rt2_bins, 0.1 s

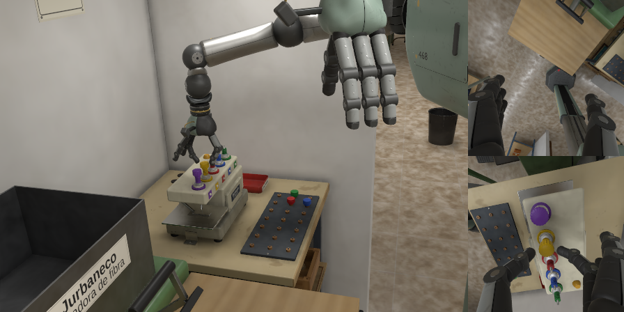R 590 -485 243, 1 -1 -100, 83 -56 2, 35, tips 0 -27 145, 23 89 139, 0 26 146, -23 88 139. L 443 300 623, 0 0 -100, 0 -100 0, 126, tips 0 76 145, 23 -74 147, 0 -74 147, -23 -74 147. Base. Camera 678 895 803, -12 -92 -37, -99 16 -7

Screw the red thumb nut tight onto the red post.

0 118 125 133 128 128 129 180 128 128 128 128 130 126 128 128 128 128 130 126 128 128 128 128 128 128 0 128 128 128 128 128 128 128 128 128 128 128 128 128 128 128
